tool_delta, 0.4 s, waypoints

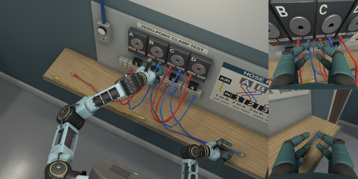R 475 1507 609, 89 40 21, 23 0 -97, 17, tips 19 -17 131, 19 17 131, -19 16 131, -19 -17 131. L 118 1235 870, 49 53 69, 82 0 -58, 17, tips 19 17 131, 19 -16 131, -19 -17 131, -19 17 131. Base. Camera 1559, 2 85 53, 100 -2 0

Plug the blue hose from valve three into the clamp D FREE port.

R497501548501500500499t500501500i500500500m500500499r500499499 L500499499500500500499t500500500i500500500m500499500r500500500 B500500500
